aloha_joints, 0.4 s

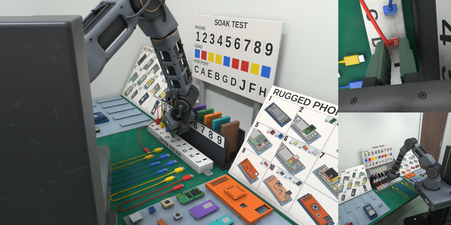R joints 55 44 111 72 29 -145, 396 -327 861, 51 8 -85, 36 -92 13, 15. Torso joints 548. Base. Camera -461 -154 1307, 90 -16 -39, -18 -98 0
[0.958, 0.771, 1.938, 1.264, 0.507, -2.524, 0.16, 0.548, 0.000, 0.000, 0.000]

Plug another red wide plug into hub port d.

[0.956, 0.803, 1.923, 1.285, 0.503, -2.548, 0.00, 0.548, 0.000, 0.000, 0.001]
